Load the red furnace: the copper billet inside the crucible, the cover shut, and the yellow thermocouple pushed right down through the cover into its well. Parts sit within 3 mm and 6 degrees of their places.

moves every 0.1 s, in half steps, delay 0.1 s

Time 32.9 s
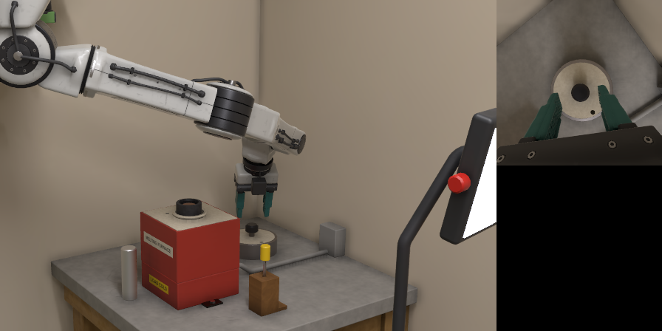C514 R507649718494594534599501516054e491568623

hold
hold
R500510504
R498522511
R496536510
R500544504499500497500
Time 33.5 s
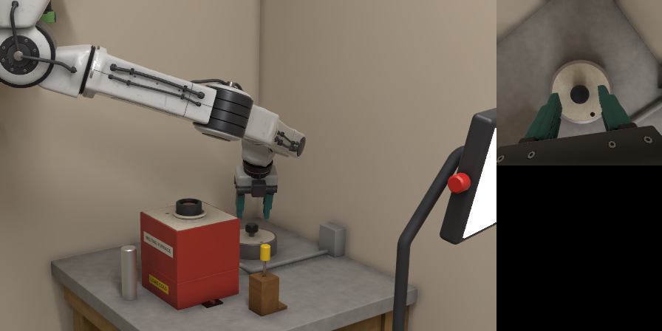C514 R507652719494594534599501516054e490569624

R500540500
R499530502
R500516500500500500500
hold
hold
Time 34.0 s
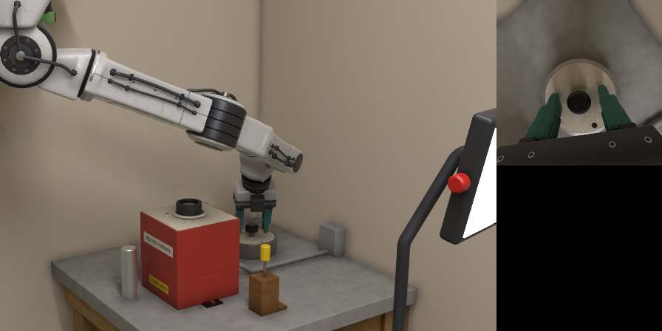C514 R507660720495594533599500516054e487574627

hold
R500498500500500500460
R500498500500500500460
R500500500500500500460
hold
R498500499
R498498499500500500460
R501498498500500500461
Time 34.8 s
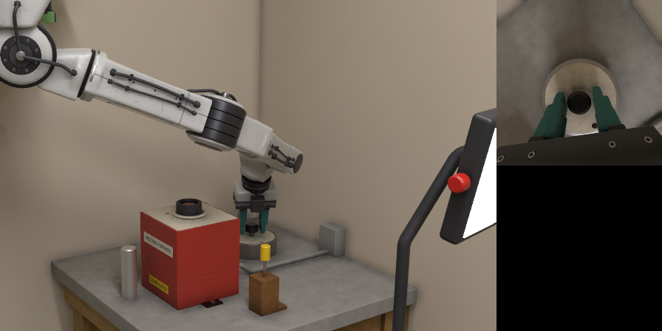C514 R507660720495594533599500516031e488574627

hold
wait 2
R500486500
R500466500500502500500
R500436500502510501500
R499418494502524501500
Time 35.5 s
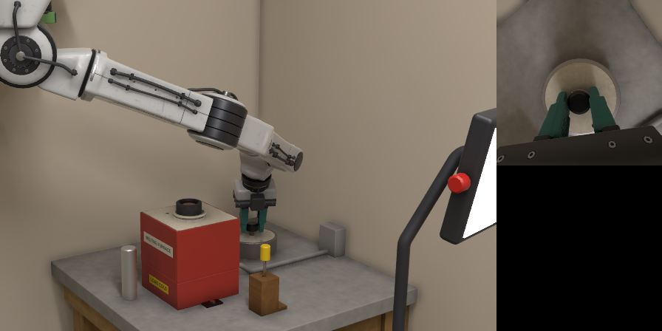C514 R507657720495594533599500515031e490570625

R495414490500532500500
R491426487500536500500
R493438486500538500500
R494446484500540500500
R492448483500538500500
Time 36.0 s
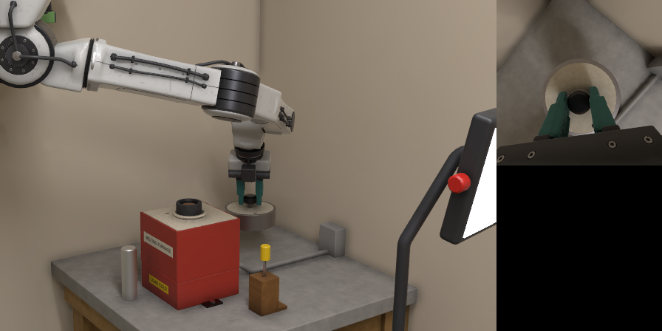C514 R506640717504594533599500487031e495558620

R490450479500538500500
R487450475502538501500
R486450474502540501500
R486454474500540500500
R485454471500538500500
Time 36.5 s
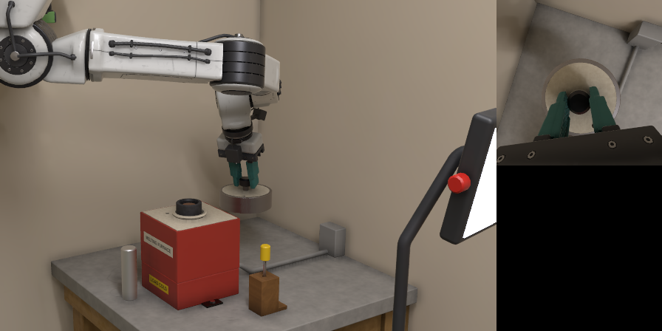C514 R503627711517594529587500450031e498543616

R484456469500538500500
R483458468500540500500
R481462467500540500500
R480464464500538500500
R480466461500538500500
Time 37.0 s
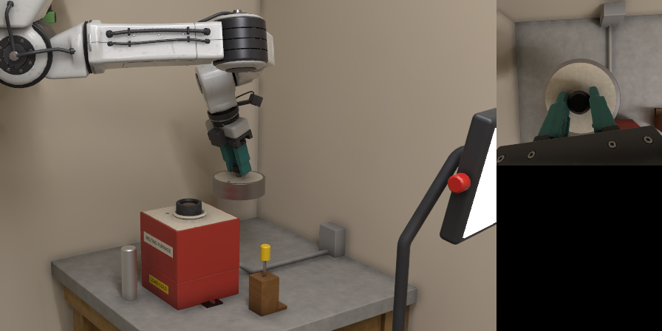C514 R498617703526594521564500423031e498533614

R479466463500538500500
R477468462500540500500
R478470460500540500500
R476472459500538500500
R476474456500538500500
